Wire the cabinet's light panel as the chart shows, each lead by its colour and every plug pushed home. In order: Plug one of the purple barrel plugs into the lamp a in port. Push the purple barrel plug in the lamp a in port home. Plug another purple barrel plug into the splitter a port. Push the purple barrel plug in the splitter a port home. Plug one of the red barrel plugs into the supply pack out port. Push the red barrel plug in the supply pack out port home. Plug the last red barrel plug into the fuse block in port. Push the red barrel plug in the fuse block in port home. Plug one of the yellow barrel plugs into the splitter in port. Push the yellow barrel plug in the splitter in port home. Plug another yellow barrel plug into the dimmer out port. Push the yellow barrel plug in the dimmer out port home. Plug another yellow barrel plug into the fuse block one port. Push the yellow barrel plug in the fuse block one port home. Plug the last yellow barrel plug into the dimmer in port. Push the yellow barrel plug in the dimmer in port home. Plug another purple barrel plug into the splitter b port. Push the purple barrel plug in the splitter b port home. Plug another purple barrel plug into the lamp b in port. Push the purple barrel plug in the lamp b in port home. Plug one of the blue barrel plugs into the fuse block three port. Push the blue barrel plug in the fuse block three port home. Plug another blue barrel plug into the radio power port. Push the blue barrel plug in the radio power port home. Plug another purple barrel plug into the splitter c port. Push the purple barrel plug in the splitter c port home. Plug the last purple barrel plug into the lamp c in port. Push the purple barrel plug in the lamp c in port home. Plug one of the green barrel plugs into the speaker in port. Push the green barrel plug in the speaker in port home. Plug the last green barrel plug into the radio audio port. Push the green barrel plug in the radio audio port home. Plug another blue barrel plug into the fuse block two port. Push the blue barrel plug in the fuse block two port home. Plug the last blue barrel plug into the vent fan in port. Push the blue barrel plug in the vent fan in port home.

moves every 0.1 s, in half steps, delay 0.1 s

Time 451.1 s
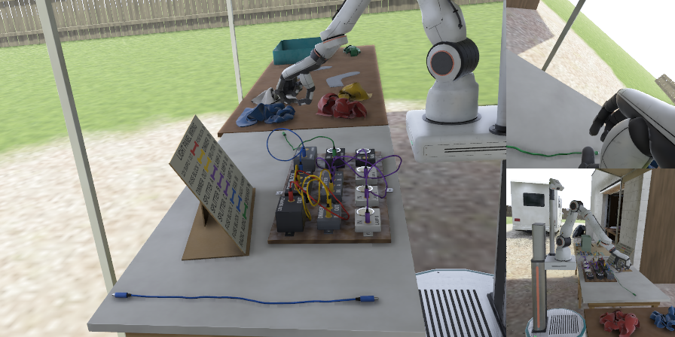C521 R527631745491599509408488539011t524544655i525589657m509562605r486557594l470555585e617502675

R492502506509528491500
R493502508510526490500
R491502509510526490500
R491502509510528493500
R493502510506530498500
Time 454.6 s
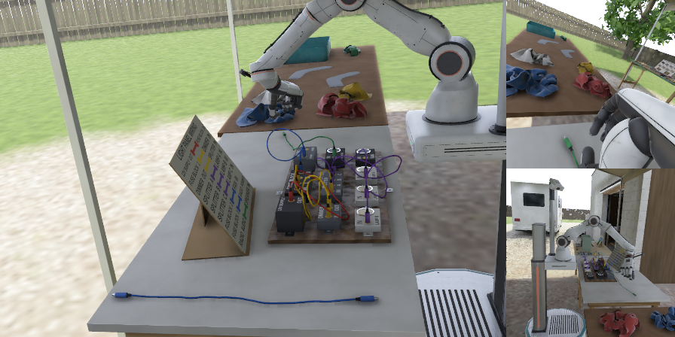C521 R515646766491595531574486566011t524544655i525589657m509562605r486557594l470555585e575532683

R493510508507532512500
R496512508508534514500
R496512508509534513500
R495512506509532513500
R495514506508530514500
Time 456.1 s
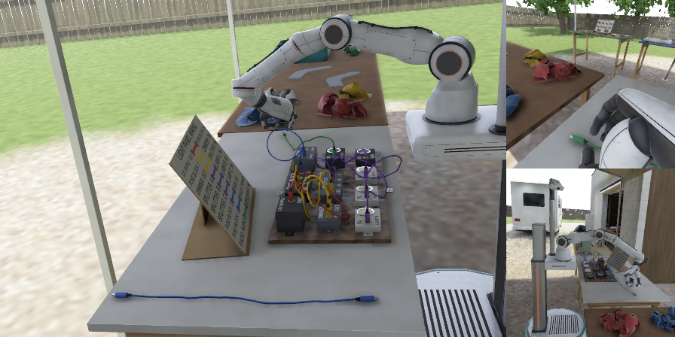C521 R511659772494587550599499513011t524544655i525589657m509562605r486557594l470555585e564560689

hold
hold
R502496499
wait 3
R509512509
R516526518498498501500
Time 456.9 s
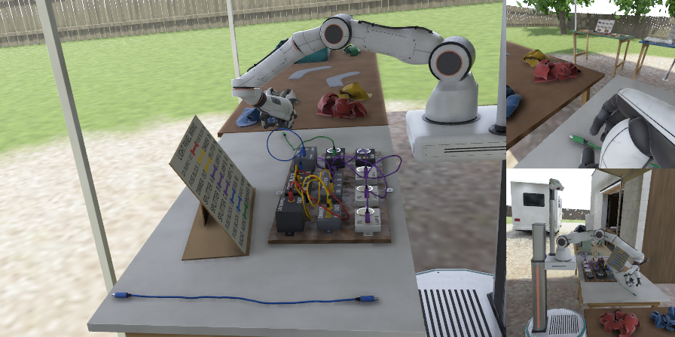C521 R510659772494587550599499513011t524544655i525589657m509562605r486557594l470555585e564560689

R519532523
R518530524
R518532524501498502500
R517530523
R511522512
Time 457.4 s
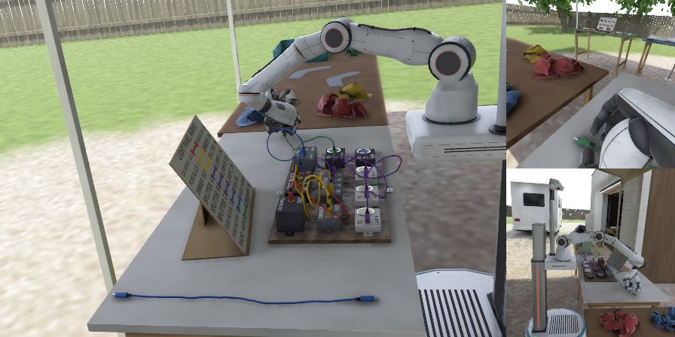C521 R515667779493587549599500514011t524544655i525589657m509562605r486557594l470555585e565564693

R507514502
R504508499
R504508499
hold
R502500499
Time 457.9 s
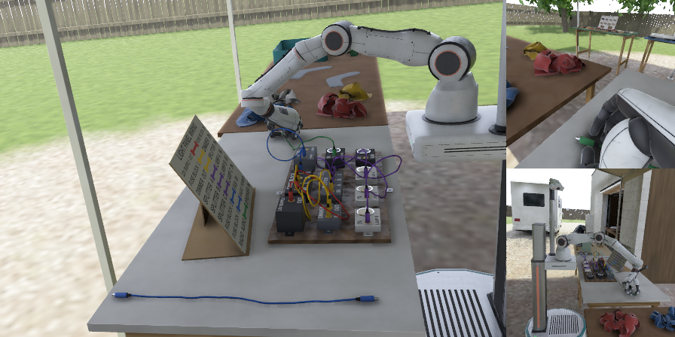C521 R516672780493587549599500514011t525544655i525589657m509562605r486557594l470555585e565566694

Ri499500500
hold
Rt500503500i500498500
Rt500505500i501495500
hold
Ri500495500
Rt499502500i500495500
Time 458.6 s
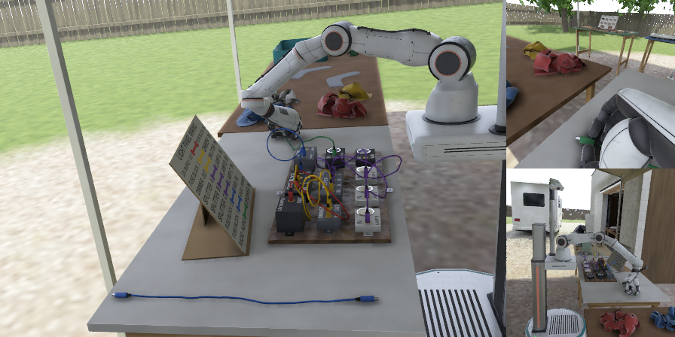C521 R516672780492587549599500515005t525547654i526585656m509562605r486557594l470555585e565566694

Rt499502500
Rt499503500i500495500
Rt500503500i501495500
Rt500504500
Rt500501499i500499499
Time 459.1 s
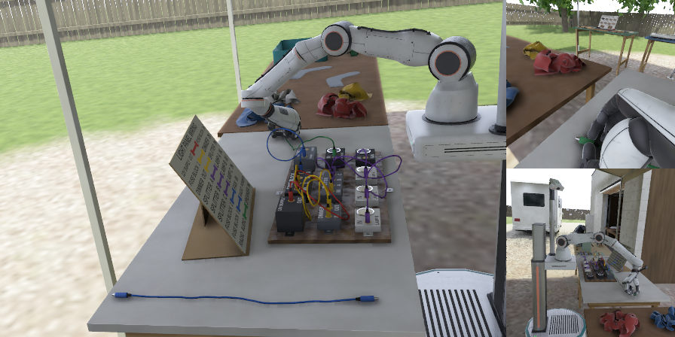C521 R516672780492587549599500515000t525550655i526579657m509562605r486557594l470555585e565566694

Rt500505498i501496497m500500497r500501497l500501497
Rt500508496i501492495m500499495r500500496l501500496
Rr500500496l501501496
Rt500506497i501494497m500500495r500500496l501501496
Rt500502499i500498499m500500495r500500496l501501496
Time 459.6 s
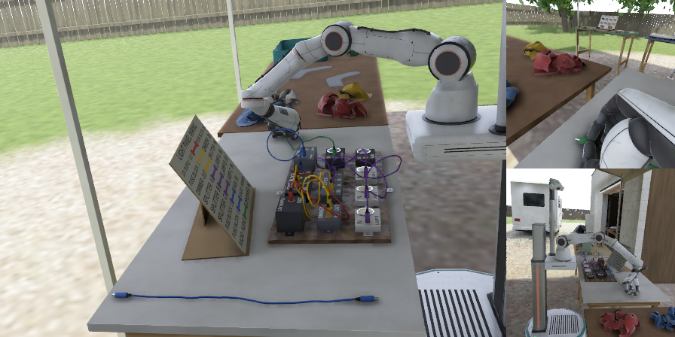C521 R516672780492587549599500514000t525552654i526578656m509561600r486557589l470556581e565566694

Rr500501496
Rm500500496r500501496l500501497
R502496499t501504499i501496499m500500496r500501496l500501497
R502490499
R502484499m500501496r500501497l500501497
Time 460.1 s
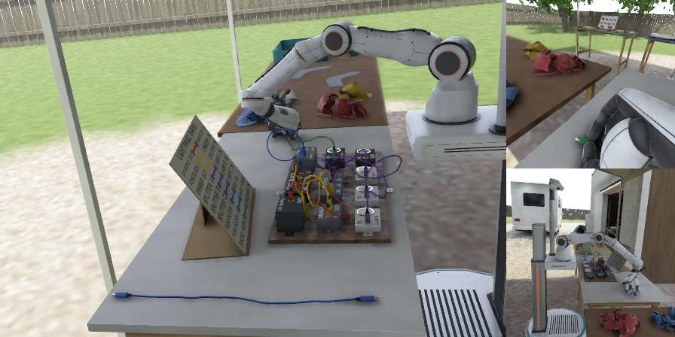C521 R516672780493587549599500514000t525551654i526578656m510562593r486558583l470558575e565566694

R500478497
R502476493t500505499i500495498m500501497r499502498
R503472490
R503472490
R503474490t501506497i501495497m500501499r500502499l500501499
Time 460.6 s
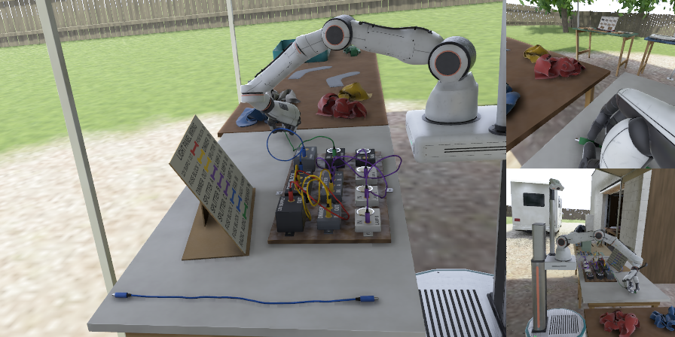C521 R516666779492587549599501515000t524551655i526578657m510563589r486559580l469559573e566561693

R502486493t501505497
Rt501505498
hold
R502498499
R502496496498500501500
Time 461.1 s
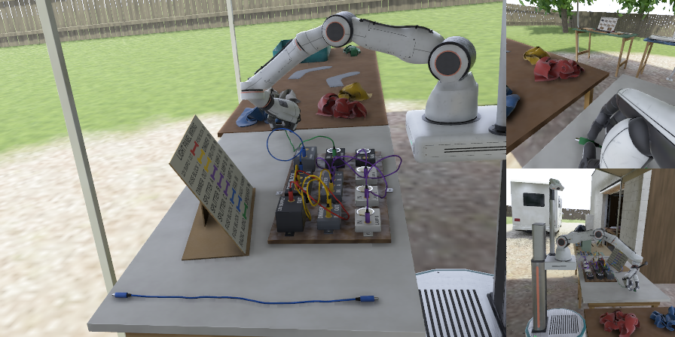C521 R516664778492587549599500515000t525551655i526578657m510564589r486561580l469560572e566559693

R499488491496504505500
R497476485494508509500
R491458474489512515500
R487444462487516522500
R485436456483520525500t501506497
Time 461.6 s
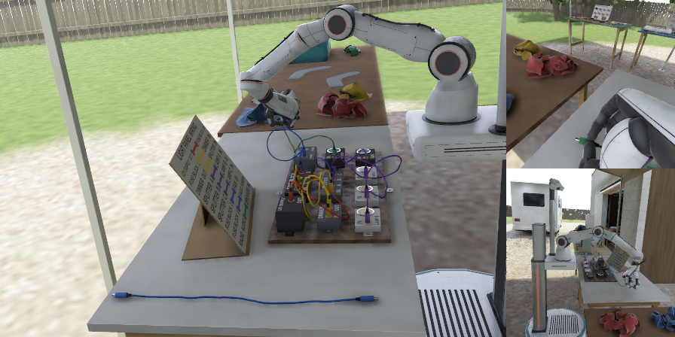C521 R514658774487588545599510507000t525551655i526578657m510564589r486561580l469560572e568554692

R484436455482522526500t501507497i501494497
R483434453480520527500t501508496i501493496
R485434452478520528500t502509496i502492496
R485434452477520527500t502510495i502491495
R484436455477520527500t502511495i502490495
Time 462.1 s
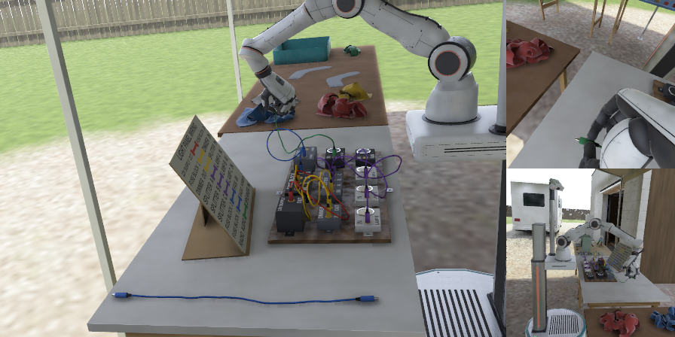C521 R509641760473590534593534484000t525552654i526578657m510564589r486561580l469560572e575537689

R483436453477520527500
R486434451477518527500
R488436447476518525500
R487438445475518523500
R489442441472518523500
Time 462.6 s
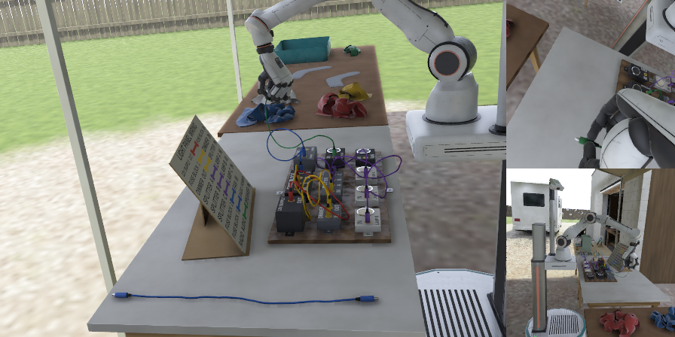C521 R503624746457587523577549460000t525552654i526577657m510564589r486561580l469560572e585524686

R493446436472516523500
R499450431471516521500
R504456428469516518500
R509466427468518514500
R515478425467518512500
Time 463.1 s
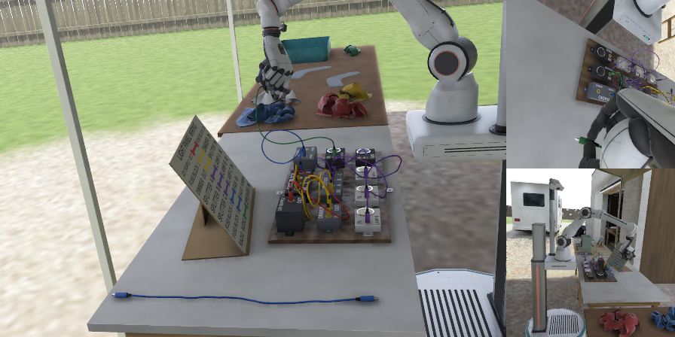C521 R501610727444582510559548435000t525552654i526577657m510564589r486561580l469560572e595514682

R523492429467518509500
R530504436466518508500
R536520441466518505500
R544532445468520504500
R549542449472522503500
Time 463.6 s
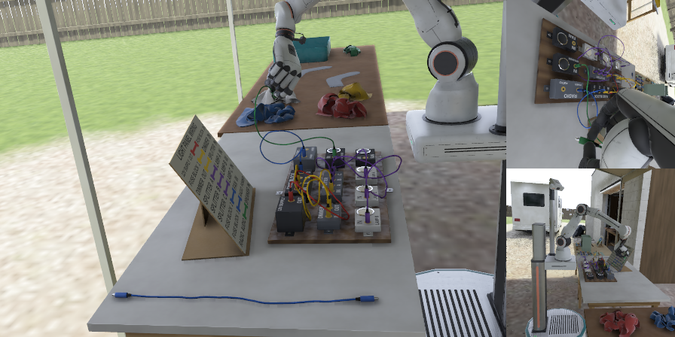C521 R507611709439579498542530414000t525552654i526577657m510564589r486561580l469560572e603508678

R554550456474524502500
R559558459476526500500
R558562465477530499500
R555562467479530498500
R550562471482530496500
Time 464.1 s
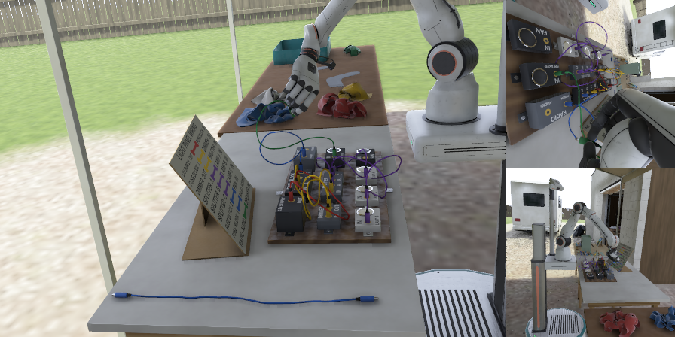C521 R520625699437578497520512403000t525552654i526577657m510564589r486561580l469560572e610505677

R541564478486524495500
R529562482490518497500
R518560487493510498500
R507554492497504500500
R500538497
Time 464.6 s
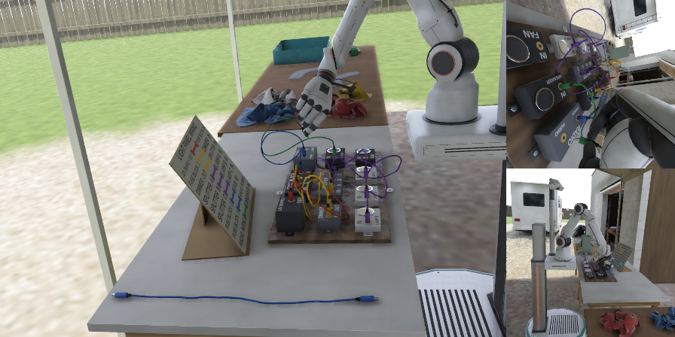C521 R529643693439579500499499400000t525552654i526577657m510564589r486561580l469560572e609507682

R500524497
R500510497
Rt502508497i501493497
Rt501505498i500496498r499501499
hold
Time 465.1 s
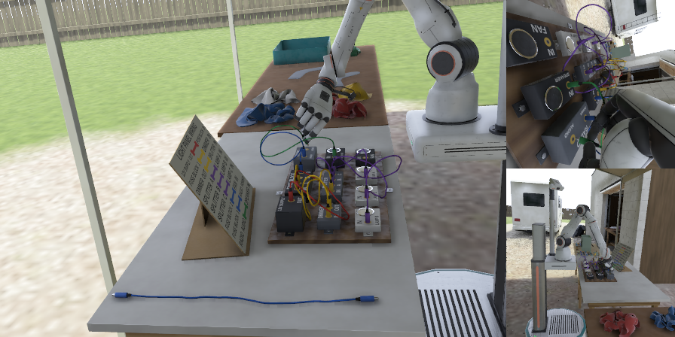C521 R529648692439579500499499400000t525552655i526578657m510564589r486561580l469560572e605510685

hold
R497504500
R492508499
R489510495
R491508494t500505498i501494497
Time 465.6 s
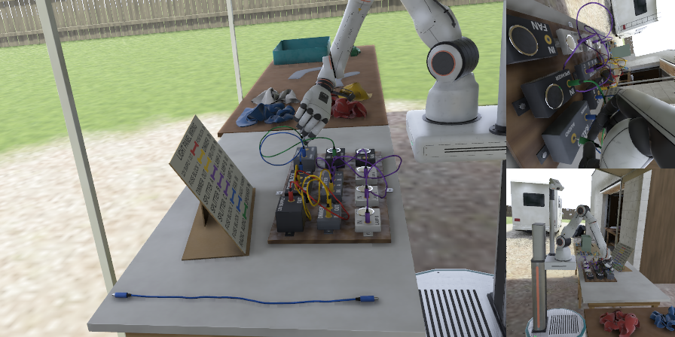C521 R528649692439579500499499400000t525552655i526578657m510564589r485561579l468560572e604510685

R494508495
R496508495501500502500
R505504496501500512500
R514500499500500524500
R518500501500500530500t500506497
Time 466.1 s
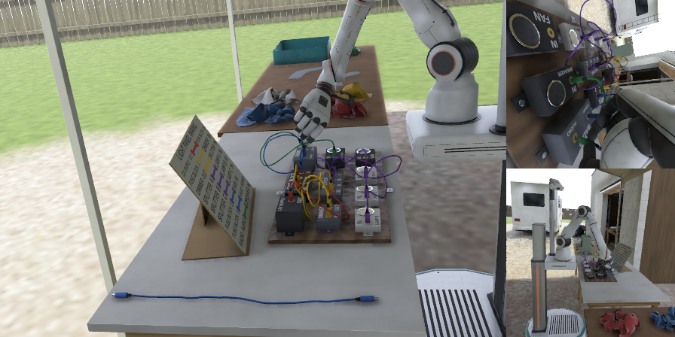C521 R526651691435576500500500400000t524552655i526578657m510564588r485561579l468560572e603512686

R518500501499500533500t501507497i501493497
R517502500501500532500t501508497i501492496
R516502501500500527500t501509496i502491495
R510504500500500517500t501510495i502490494
R504504502t501511495i502489494
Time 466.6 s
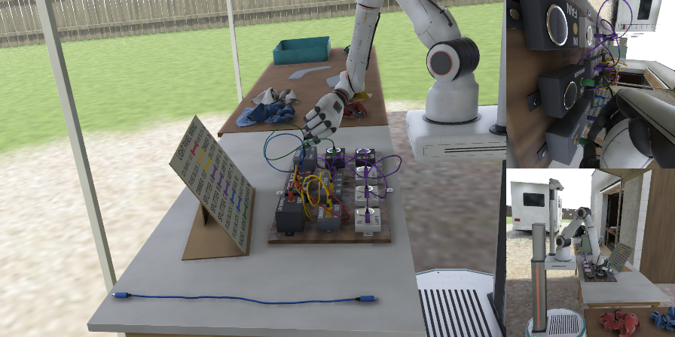C521 R529651692417556500499499400000t524552655i526578657m510564588r485561579l468560572e605515694

hold
Rt502511495
hold
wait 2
R502502499
R502504499
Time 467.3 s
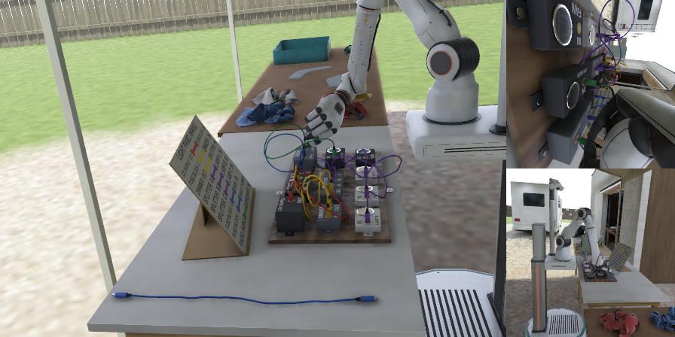C521 R529651692416555500499500400000t524552655i526578657m510564588r485561579l468560572e604516695

R502506499
R502508499
hold
hold
hold
R503502500t503516492i503484490m500500501l501499501
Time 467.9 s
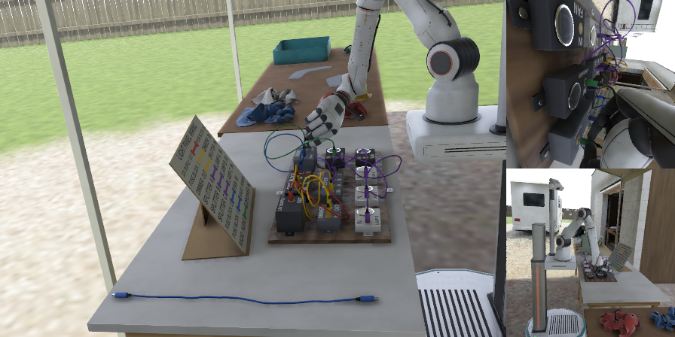C521 R529652692416555500499500400000t523552655i526578657m510564589r485561579l468560572e604516696

R503500500t503513494i503487493
R500500500t501504498i500495498m499500500l501500500
Rt499499500i496500499m500500499l500501500
R501498502t500498500i498501499
Rt500497500i499502500
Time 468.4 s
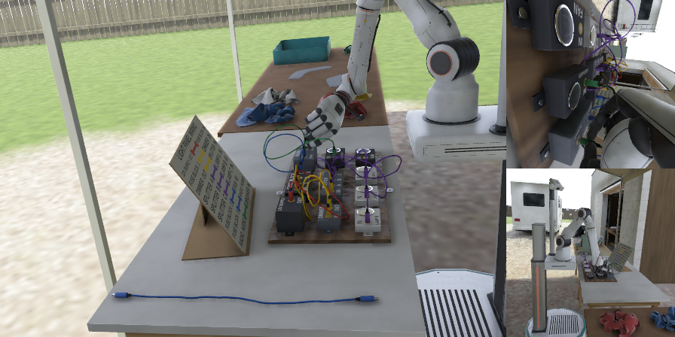C521 R529652692416555500499500400000t523552655i526578658m509564589r485562579l469560572e604516695

Rt501497500i500503500
Rt501495500i499507500m500499504r500499502l501498503
Rt501497500m500499508r501497508
Rt501499500m499501510r500498506l501497508
Rm499500509r500497509l502496506
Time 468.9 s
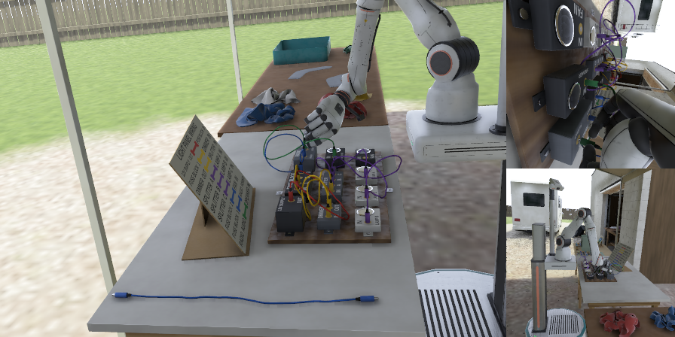C521 R530651692416555500499500400005t524547655i525585657m510563592r485560582l468559574e604516695

Ri500500499m500500503r500498507l501498507
R494498499m500500503r500499506l501498504
R488496501t500504500i500496500m500499506r500500504l500500504
Rt500505500i501495500
R498498501
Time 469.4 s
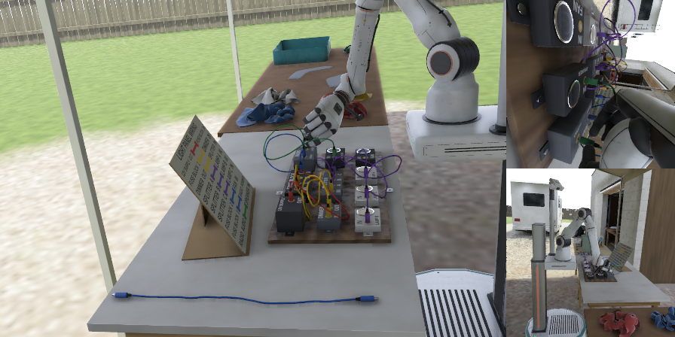C521 R529651692416555500499500400006t524547655i525586656m509563600r486557592l469555583e604516695

Rt500503500i501494500
Rt500498500i500499500
Rt501505497i501494496m500500498r500500498l501501498
Rt502512493i502488492m500499495r500500496l501501496
Rt502517491i503484490r500500496
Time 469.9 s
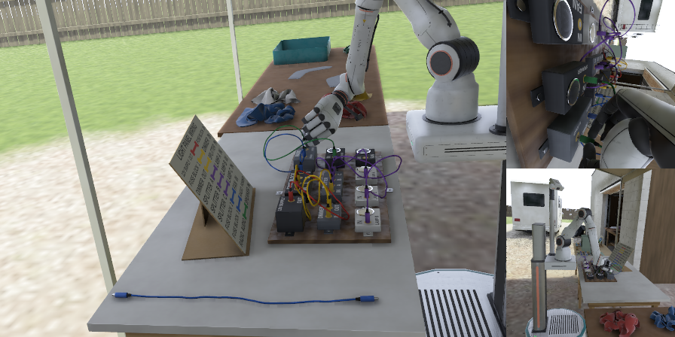C521 R528651692416555500499500400000t524551655i526581657m509562605r486557594l469555584e604516695

Ri503485492m500500495r500500496l501501496
Ri503485492m500500495r500500496l501501496
Rt502515493r500501496
Rm500500496r500501496l500501497
Rm500500496r500501496l500501497
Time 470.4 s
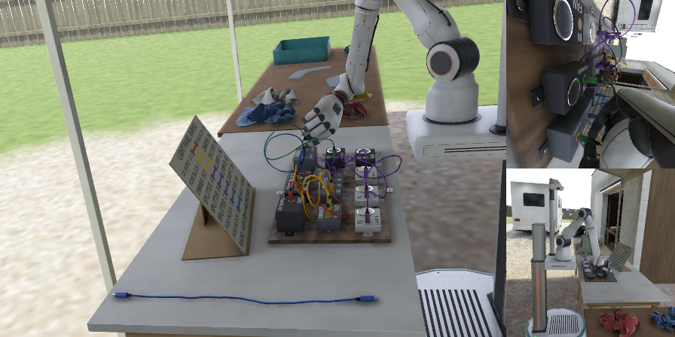C521 R528651692416555500499500400000t525553653i526579655m509561597r486557587l470557578e604516695

hold
Rm500500496r500501496l500501497
hold
Rm500501497r500501497l500501498
R503500500m500502498r499502498
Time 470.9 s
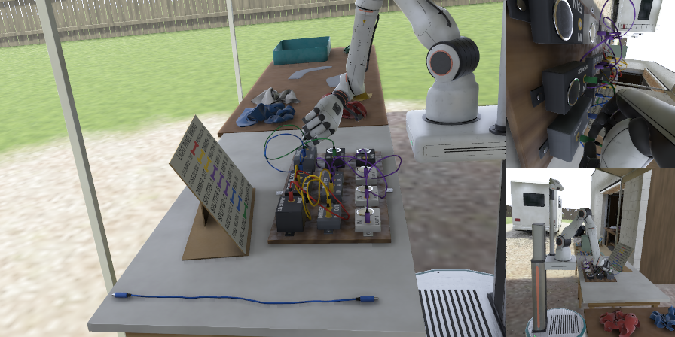C521 R528651692416555500499500400000t525553653i526579655m509561591r486559581l469559573e604516695

hold
hold
hold
R502500499
R503502498
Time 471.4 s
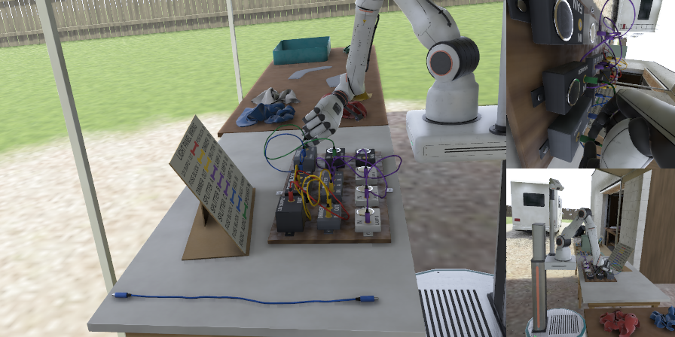C521 R528651692416555500499500400000t525553653i526579655m509563589r485560580l469559573e604517695

R504504499
R503508500
R501510502
R498512501
R498514501
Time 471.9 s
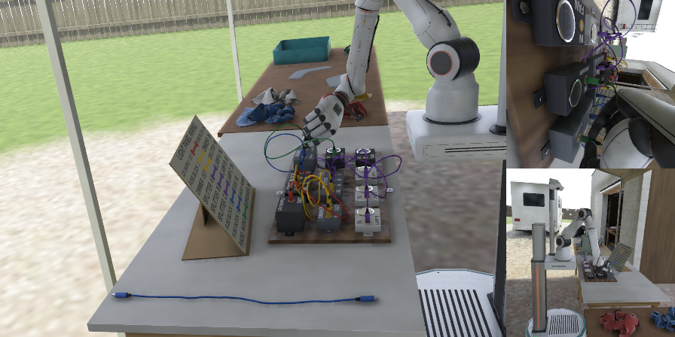C521 R528652692416555500499499400000t524553653i526580655m509563589r485560580l469559573e603517696

R500516500
R501512502
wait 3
R500506500
R500502500
R503500500
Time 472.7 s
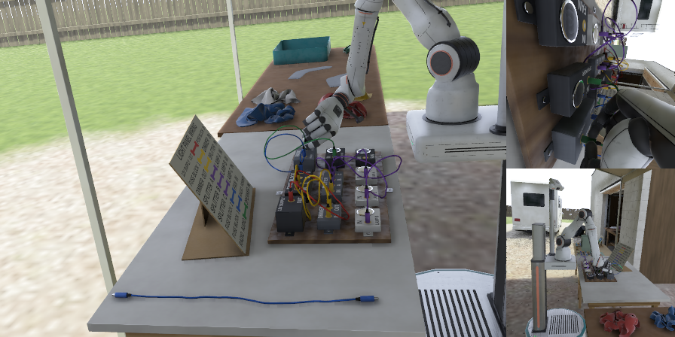C521 R528653692416555500499499400000t523554653i526580655m509563589r485560580l469559573e603518697

R503498500t502511495i502488494
R503498500t501504498i501496498
Rt499500500i500501500
Rt500499500
Rt500498499i500501499
Rt500497499i500501499
Rt500495500i500503499
Rt500497500i500504500
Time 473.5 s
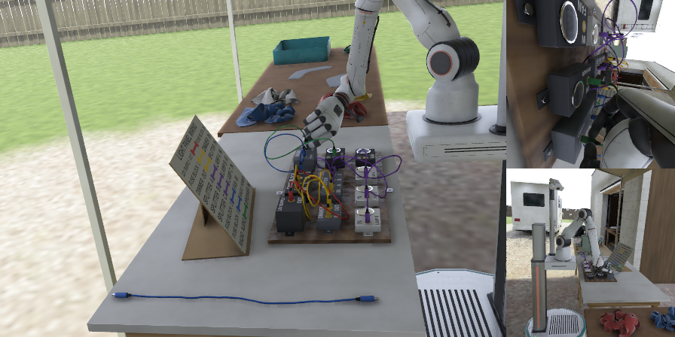C521 R529653692416555500499500400001t523551653i526582656m509563589r485560580l469559573e603518696

Ri499503500m500500501r500500501l500500501
Rt500499501i499502501m500499507r501497504l500500504
R502498499t501497501i499503501m500499508r501497509l500499505
R507494500499500496500t501497501m500500509r501499506l500498505
R514488499499500491500t501497501m500500508r500499504l501499504
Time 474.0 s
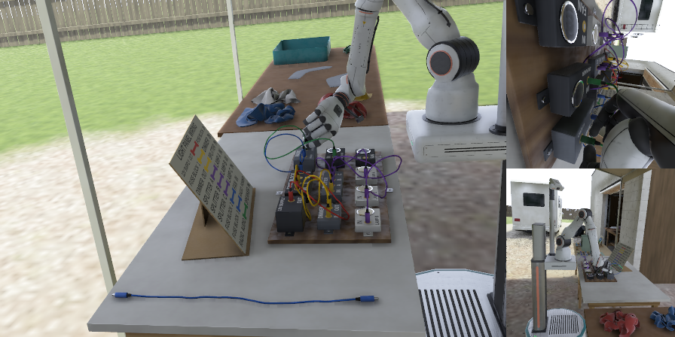C521 R529653693416555500499500400006t523547654i525587656m509562595r486558584l468559576e603518696

R522480499498500487500i500501500m500500507r499500503l502497505
R529474499500500483500m500499505l502498505
R532466499504498485500m499500503r500500503l501498504
R533458501507498490500r500500503
R532450499513496498500r500500503
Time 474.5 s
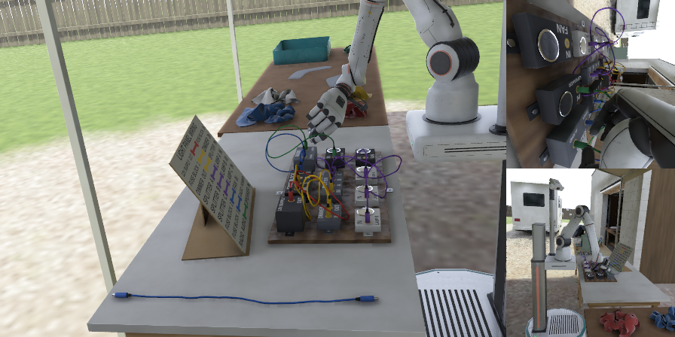C521 R535648692423564500500500400010t524544655i525589656m509562605r486557591l470555583e609510689

R532440499520492507500l500500501
R528436497525490517500
R522436493525488521500
R516438488528486522500
R510444483528484522500
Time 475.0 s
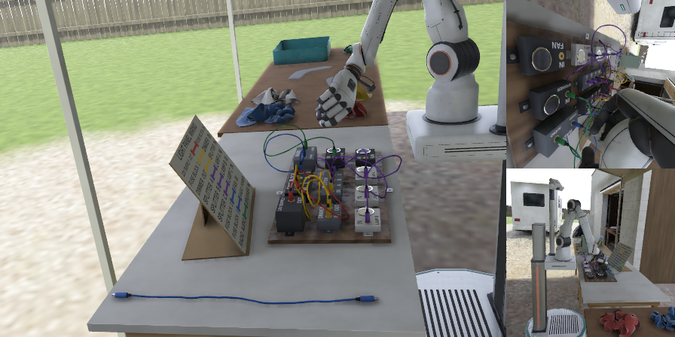C521 R543632692418557506506519402011t524544655i525590656m508562605r486557593l470555585e624499673

R498452474524480520500
R488460467522478516500
R481468460522474516500
R477478458519472516500
R474484457516470515500
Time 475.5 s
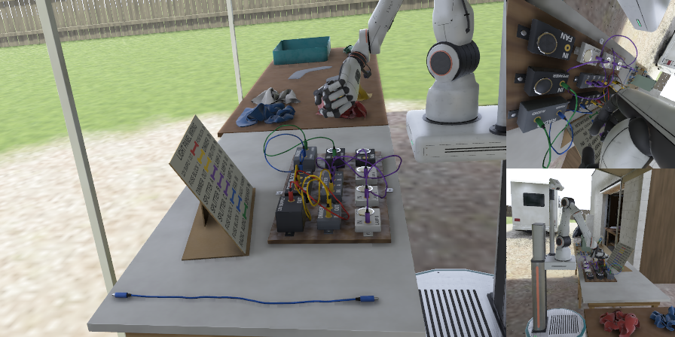C521 R541619684408540501518544412011t524544655i525590656m508562605r486557593l470555585e633495658

R471486457515468514500
R473486456516468515500
R473486456516468515500
R471486454515468517500
R470488455513470515500
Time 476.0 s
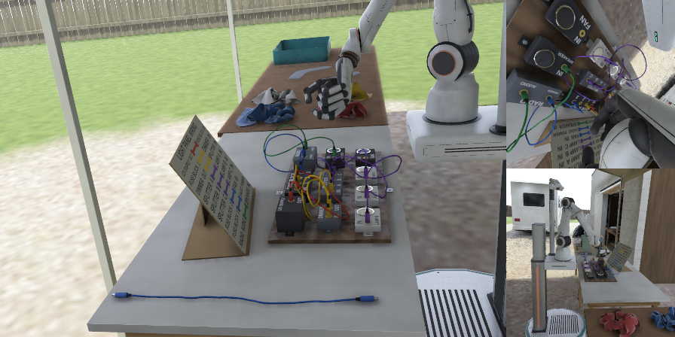C521 R533614671406529480534561428011t524544655i525590656m508562605r486557593l470555585e632495657

R470488455515470517500
R471486457513470518500
R471486457513470518500
R470486455513470518500
R470486455513470518500
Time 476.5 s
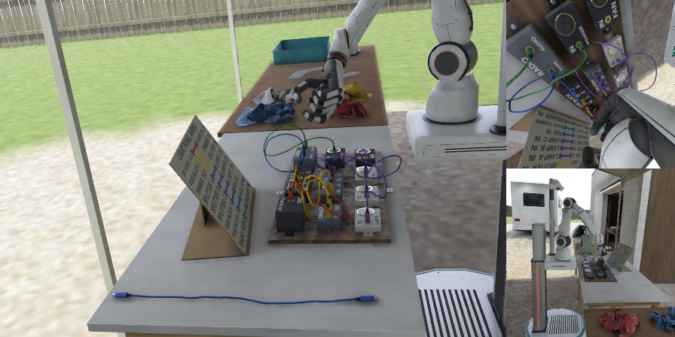C521 R526610659411520459541574447011t524544655i525590656m508562605r486557593l470555585e628496658

R471486457511470519500
R471486457511470519500
R470486455513470521500
R469486454513470521500
R470488452511470522500
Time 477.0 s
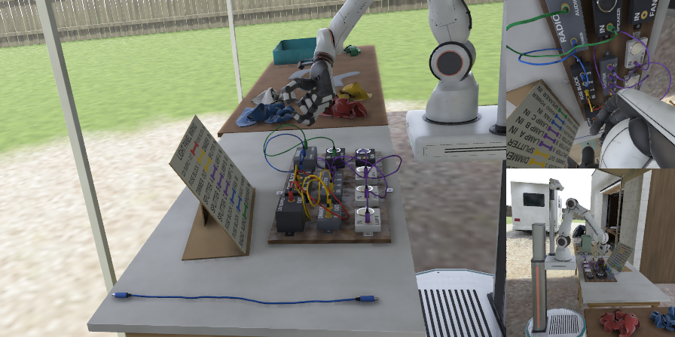C521 R517606644425511435538588471011t524544655i525590656m508562605r486557593l470555585e623497658

R471488454510472520500
R473488453510472520500
R472486451509472523500
R473488450509472523500
R475488452509472523500
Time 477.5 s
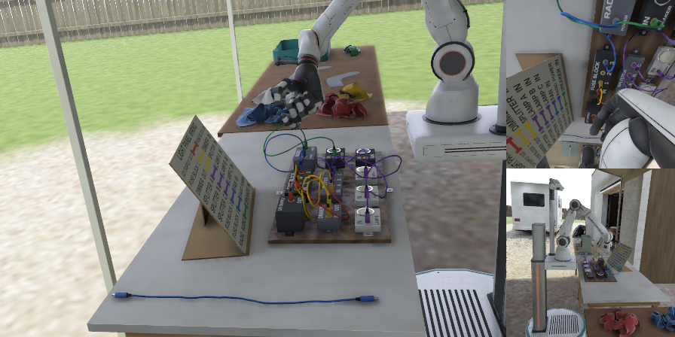C521 R509603629444505417525596489011t524544655i525590656m508562605r486557593l470555585e615499658

R475488449509472523500
R475488449508474521500
R477490448507474522500
R477490448508472524500
R478490447508472524500
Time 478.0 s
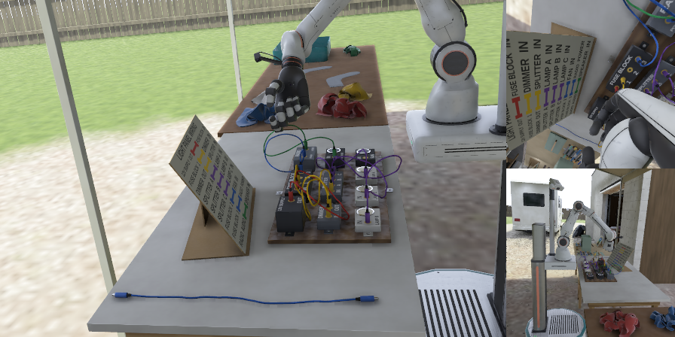C521 R504600616465503406507600501011t524544655i525590656m508562605r486557593l470555585e607501656

R480490445508474524500
R481490447505474524500
R482490444506474525500
R483492446506474525500
R484492445505474524500
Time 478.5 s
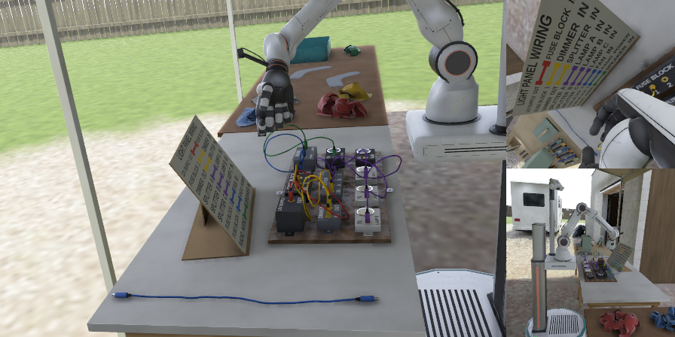C521 R498598599493505400480598507011t524544655i525590656m508562605r486557593l470555585e599505653

R485492442503474525500
R488492442504476526500
R489492441504474526500
R490492443503476525500
R489496441503474525500
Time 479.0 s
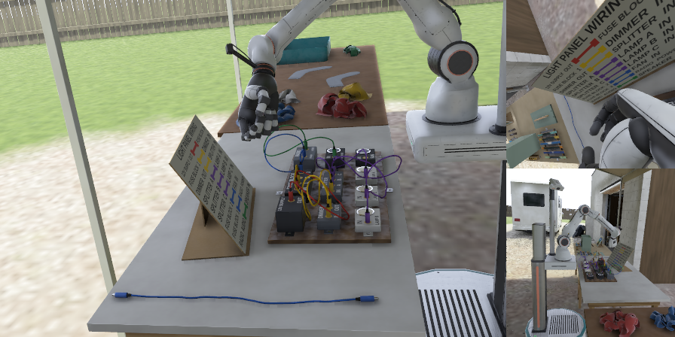C521 R495597582517512402456590503011t524544655i525590656m508562605r486557593l470555585e592509648

R494496440503474525500
R496496441503474528500
R498498440502476526500
R498500440502476526500
R502502439502474526500
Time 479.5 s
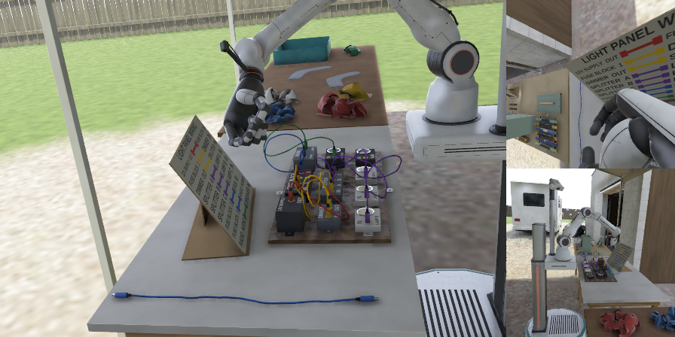C521 R493597566538522410437577492011t524544655i525590656m508562605r486557593l470555585e585514642

R505504439500474527500
R508506440499476526500
R510510439500476524500
R512514439500474524500
R515516439500474524500
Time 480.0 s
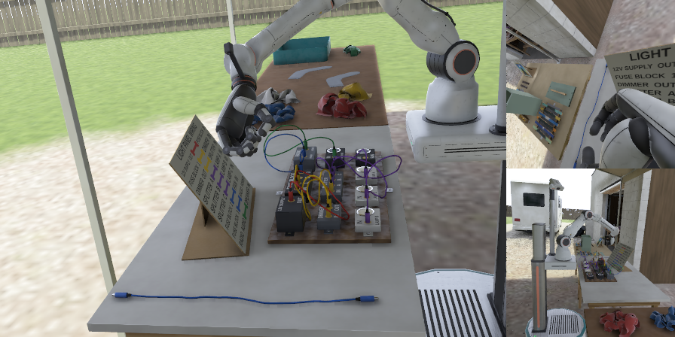C521 R495600549553534423424560474011t524544655i525590656m508562605r486557593l470555585e580520634

R521520440499474526500
R524522441499472526500
R528526443500472524500
R530528443499472523500
R532530445499472523500
